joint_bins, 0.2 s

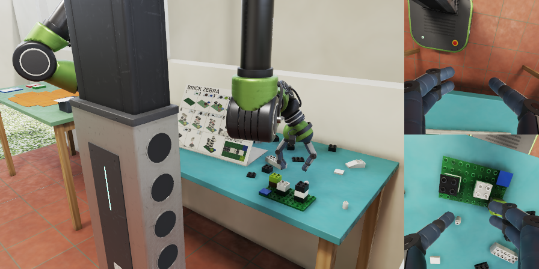R joints -21 -10 100 -38 -92 -90, 395 -166 109, -1 3 -100, -34 94 3, 50, tips 0 -34 146, 12 33 147, -12 33 146. L joints -21 -50 127 -36 -96 -62, 131 270 137, -1 0 -100, -8 100 0, 50, tips 0 34 145, 12 -33 146, -12 -33 146. Torso joints 762. Base. Camera -503 -606 581, 68 64 -35, 68 -73 -2

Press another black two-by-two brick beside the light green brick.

116 135 119 129 152 101 100 128 128 128 128 128 128 128 128 128 128 128 128 128 128 128 100 128 128 128 128 128 128 128 128 128 128 128 128 128
